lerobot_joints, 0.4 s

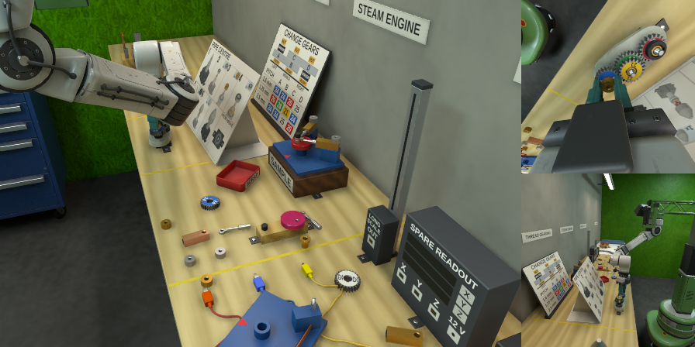R joints -24 57 -68 72 -129 97 122, 588 495 81, 0 0 -100, 57 82 0, 24. Torso joints 529. Base. Camera 477 -788 683, 29 79 -54, 94 -34 0
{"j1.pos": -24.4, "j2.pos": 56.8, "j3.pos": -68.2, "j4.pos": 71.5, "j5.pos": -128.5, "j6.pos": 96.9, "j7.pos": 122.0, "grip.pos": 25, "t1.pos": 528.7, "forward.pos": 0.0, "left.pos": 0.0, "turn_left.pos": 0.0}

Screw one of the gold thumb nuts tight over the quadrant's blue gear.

{"j1.pos": -25.4, "j2.pos": 53.8, "j3.pos": -62.9, "j4.pos": 72.1, "j5.pos": -133.2, "j6.pos": 99.6, "j7.pos": 148.8, "grip.pos": 41, "t1.pos": 528.5, "forward.pos": 0.0, "left.pos": 0.0, "turn_left.pos": 0.0}
